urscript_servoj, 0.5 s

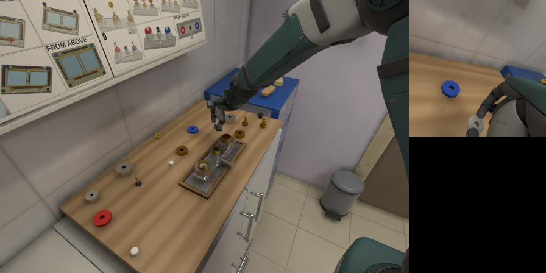R joints 34 29 105 7 14, 569 -319 122, 12 10 -99, 70 -71 1, 10, tips 18 29 107, 18 63 108, 7 44 63. Torso joints 582. Base. Camera 268 228 553, 43 -67 -61, -85 -52 -2
servoj([0.5975, 0.5050, 1.8342, 0.1301, 0.2448])
rq_move(228)
set_thumb([0.018, 0.029, 0.107])
set_index([0.018, 0.063, 0.108])
set_middle([0.007, 0.044, 0.063])
set_torso([0.582])
set_base([0.000, 0.000, 0.0000])

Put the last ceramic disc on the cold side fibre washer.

servoj([0.6252, 0.2963, 2.0842, 0.0965, 0.2439])
rq_move(255)
set_thumb([0.018, 0.036, 0.103])
set_index([0.020, 0.053, 0.104])
set_base([0.000, 0.000, -0.0002])
